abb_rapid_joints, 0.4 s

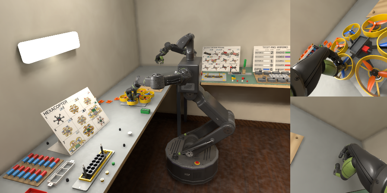R joints 92 86 -64 124 74 -92 54, 399 -393 1010, 1 0 -100, 94 -34 1, 11, tips 17 29 106, 18 65 108, 6 44 74, -10 40 66, -21 39 59. L joints 123 69 -130 122 -111 44 -137, 462 254 882, 5 -2 -100, -94 34 -5, 2, tips 20 -39 123, 24 -57 126, 5 -55 124, -10 -42 56, -22 -42 51. Torso joints 318. Base. Camera -224 1731 1590, 33 -86 -39, -94 -33 -8
T_ROB_R: MoveAbsJ [92.2,86.1,-64.3,124.2,74.5,-91.8,54.4], vmax, fine, tool0;
T_ROB_R: g_MoveTo 10.6;
T_ROB_R: Set_thumb [17.4,28.9,106.4];
T_ROB_R: Set_index [17.7,65.0,107.8];
T_ROB_R: Set_middle [5.8,43.9,73.8];
T_ROB_R: Set_ring [-9.7,40.0,66.0];
T_ROB_R: Set_little [-21.2,38.7,59.2];
T_ROB_L: MoveAbsJ [123.1,68.8,-129.6,122.2,-111.3,43.6,-137.2], vmax, fine, tool0;
T_ROB_L: g_MoveTo 1.9;
T_ROB_L: Set_thumb [20.3,-39.1,123.0];
T_ROB_L: Set_index [24.0,-57.5,125.7];
T_ROB_L: Set_middle [5.2,-54.5,123.6];
T_ROB_L: Set_ring [-10.1,-41.9,56.3];
T_ROB_L: Set_little [-21.8,-41.9,51.0];
Set_torso [318.1];
Set_base [0.0,0.0,0.0];

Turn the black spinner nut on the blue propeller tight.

T_ROB_R: MoveAbsJ [92.2,86.1,-64.3,124.1,74.5,-91.8,54.4], vmax, fine, tool0;
T_ROB_R: g_MoveTo 10.5;
T_ROB_R: Set_thumb [17.4,28.7,106.5];
T_ROB_R: Set_index [17.1,64.6,107.6];
T_ROB_R: Set_middle [5.7,43.9,73.2];
T_ROB_R: Set_ring [-9.7,39.9,65.7];
T_ROB_R: Set_little [-21.0,38.7,59.3];
T_ROB_L: MoveAbsJ [115.0,66.8,-119.7,126.0,-123.3,58.5,-112.2], vmax, fine, tool0;
T_ROB_L: g_MoveTo 15.8;
T_ROB_L: Set_thumb [14.9,-30.9,124.3];
T_ROB_L: Set_index [23.6,-62.7,125.3];
T_ROB_L: Set_middle [6.6,-62.7,125.7];
T_ROB_L: Set_ring [-10.2,-40.8,62.5];
T_ROB_L: Set_little [-20.7,-39.8,57.2];
Set_base [0.1,0.0,0.0];
